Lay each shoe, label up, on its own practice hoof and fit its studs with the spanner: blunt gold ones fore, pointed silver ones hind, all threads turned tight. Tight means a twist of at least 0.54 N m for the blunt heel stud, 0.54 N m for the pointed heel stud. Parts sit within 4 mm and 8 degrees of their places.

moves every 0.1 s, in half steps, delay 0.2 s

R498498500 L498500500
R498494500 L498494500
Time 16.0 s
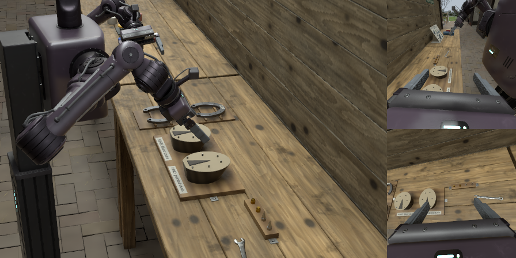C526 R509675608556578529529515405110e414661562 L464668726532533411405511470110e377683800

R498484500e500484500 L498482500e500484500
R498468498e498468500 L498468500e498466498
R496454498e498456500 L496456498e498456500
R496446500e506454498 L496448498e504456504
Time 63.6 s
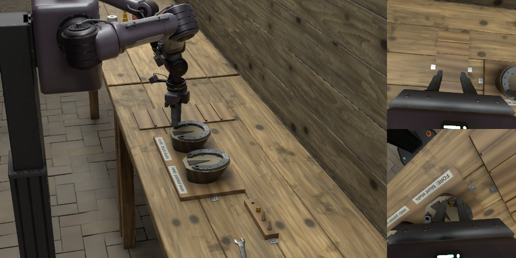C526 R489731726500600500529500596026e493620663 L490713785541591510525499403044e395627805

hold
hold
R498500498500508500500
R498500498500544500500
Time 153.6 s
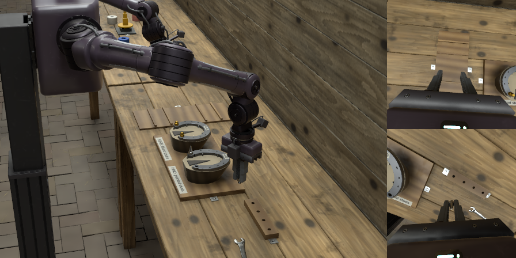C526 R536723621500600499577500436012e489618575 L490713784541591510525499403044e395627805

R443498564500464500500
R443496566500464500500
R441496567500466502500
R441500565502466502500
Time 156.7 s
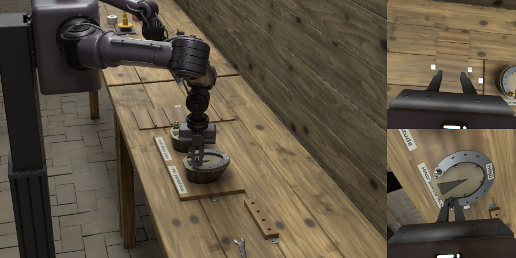C526 R508731654500600500600500498012e500620593 L490712785541590510525499403044e395627805

R498510498
R498508498
hold
hold
R498506498500542500500
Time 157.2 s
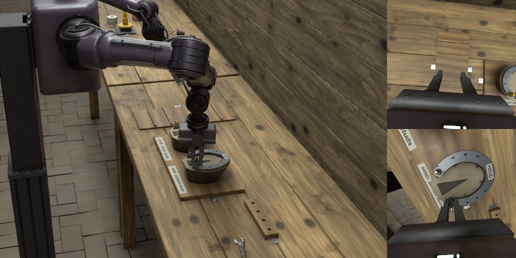C526 R508731654500600500600500498012e500621593 L490713785541591510525499403044e395627805

R498506498500586500500
R498506498500602500500
R498506498500604500500
R498506498500604500500e500516496
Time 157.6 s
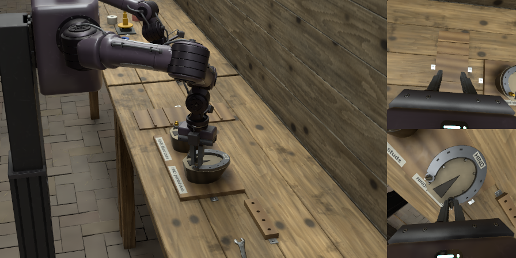C526 R507731654500600500591500458012e500623592 L490712785541591510525499403044e395627805

R498506498502604500500
R498506498500604500500
R498506498500604500500
R498504500500604500500
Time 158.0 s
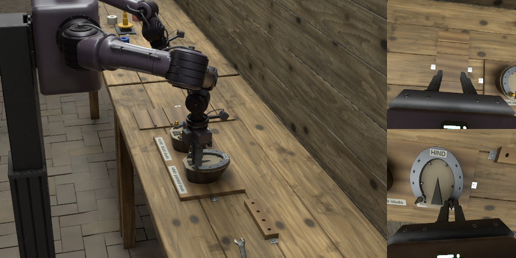C526 R507731655500600500535500406012e499626590 L490712785541591510525499403044e395627805

R498504500502604500500e498516500
R498504500502604500500
R498504500500604500500
R498504500500604500500
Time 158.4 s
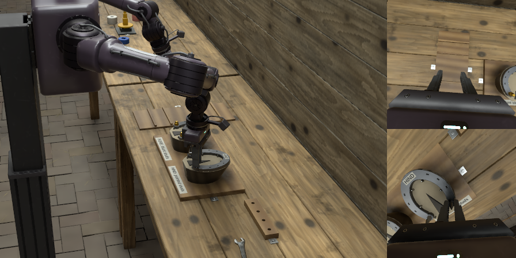C526 R507731655500600500468500405012e498630588 L490712785541591510525499403044e395627805

R498504500502604500500
R498502500502604500500e496516498
R500502500500602500500
R500502500500602500500
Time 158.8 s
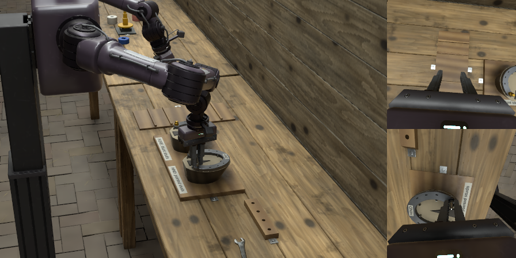C526 R507731655500600500406500465012e497634587 L490712785541591510525499403044e395628805

R500502500502604500500e498510500
R500502500502604500500e502494502
R500502498500604500500
R500502498500604500500e500506502
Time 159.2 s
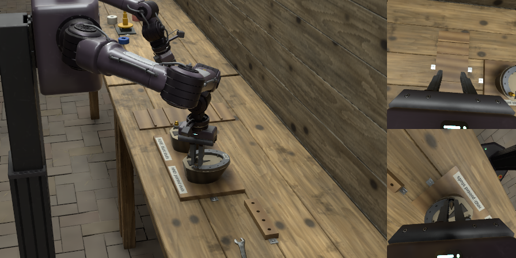C526 R508731655500600500405500531012e496637587 L490712785541591510525499403044e395627805

R500502498502596500500
R500502498500560500500
R500502498500522498500
hold
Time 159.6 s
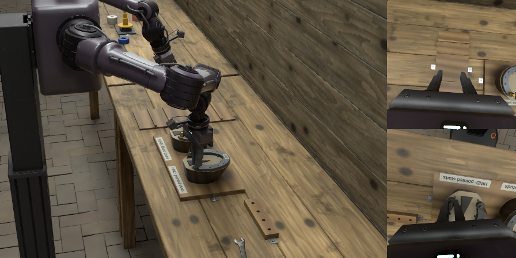C526 R508731655499600500457500590012e496637586 L490713785541591510525499403044e395628805

hold
R500502498500500500514
hold
hold
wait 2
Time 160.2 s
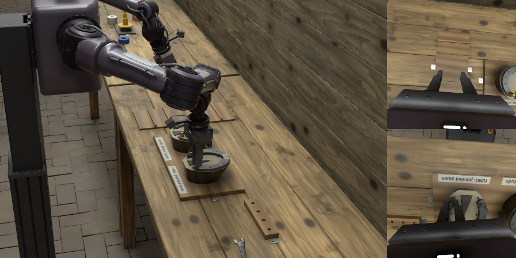C526 R508731655500600500461500592012e496638586 L490712785541591510525499403044e395627805

hold
R498498498500494500500
R496498498500456500500
R496498498500416500500
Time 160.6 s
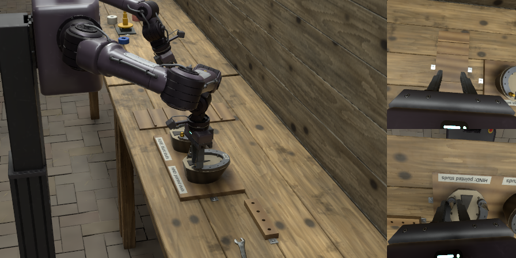C526 R508732655500600500460500592026e496638586 L490713785541591510525499403044e395628805

R498498498502398500500e504484504
R500498498502394500500
R498498496500394500500
R498498498500394500500e507484510
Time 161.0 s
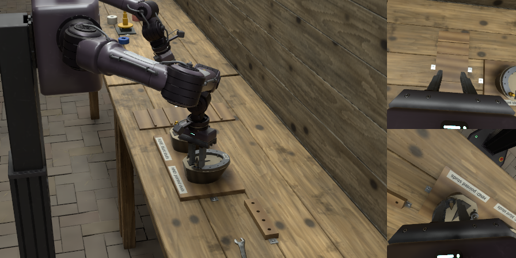C526 R508731655500600500414500551026e496636587 L490712785541591510525499403044e395627805

R498500498500394500500
R498498498500396498500
R498498498500396498500e507480510
R498498498500394500500
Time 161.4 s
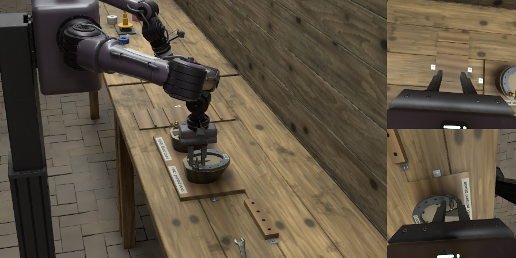C526 R508731655499600500401499483026e497632588 L490712785541591510525499403044e395627805

R498498498500394500500
R500498498500396500500
R500500498500396500500
R498500498500394500500e507478512
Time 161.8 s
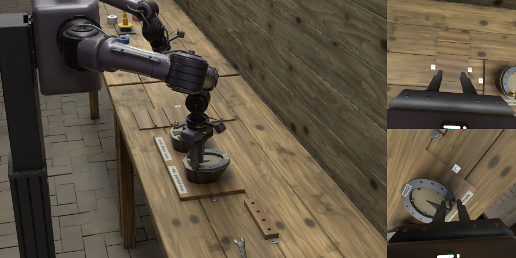C526 R508731655500600500452500412026e498629589 L490712785541591510525499403044e395628805

R498498498500394500500
R498498498500394500500
R498500498500394500500
R500498498502394500500e503478510
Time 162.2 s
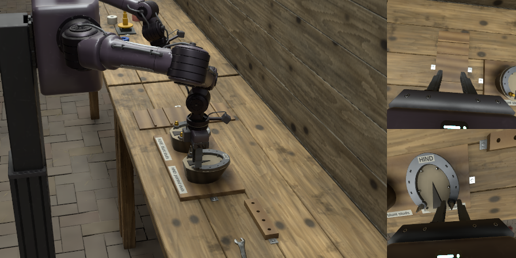C526 R508731655500600500521500402026e499625591 L490712785541591510525499403044e395627805

R498498496500396500500
R498498498500396500500e502496506
R498498500500394500500
R498500498500394500500e502502504
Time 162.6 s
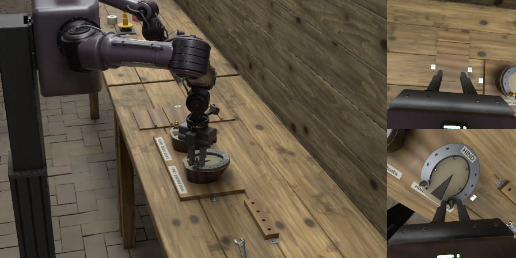C526 R508731655500600500590500456026e500620593 L490712785541591510525499403044e395628805

R498500498500394500500e500506500 Le504506498
R500498496500396500500
R500498496500396500500e500502500
R498498500500402500500
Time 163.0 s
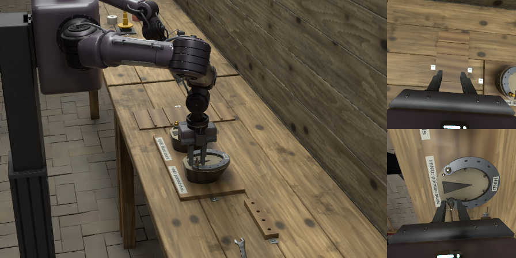C526 R507731655500600500594500534026e500621593 L490713785541591510525499403044e395627805

R496500498500438500500
hold
hold
hold
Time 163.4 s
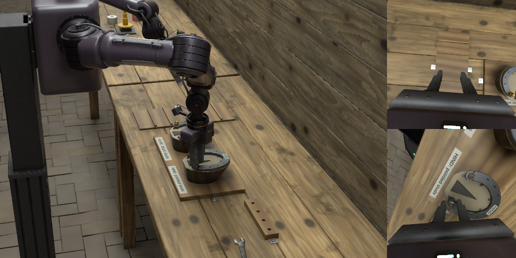C526 R507731655500600500560500580026e500620593 L490712785541591510525499403044e395628805

R500500496500500500474
hold
R498498498
hold
hold
